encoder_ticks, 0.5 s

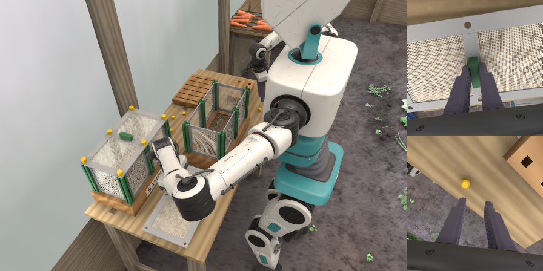R joints 99 72 -126 127 -101 76 18, 293 -338 74, -14 -11 -98, 62 -79 0, 32. L joints 83 73 -106 114 -94 77 -134, 331 352 67, -17 -2 -99, 10 -100 0, 15. Torso joints 382. Base. Camera -82 867 1025, 37 -61 -70, -87 -48 -4
3173,2862,619,3488,896,2916,2251,32,2990,2884,843,3344,979,2921,525,15,382,0,0,2048

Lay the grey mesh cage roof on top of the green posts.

3147,2867,648,3488,892,2925,2249,32,3185,2906,951,3404,1155,3164,568,0,382,0,0,2048
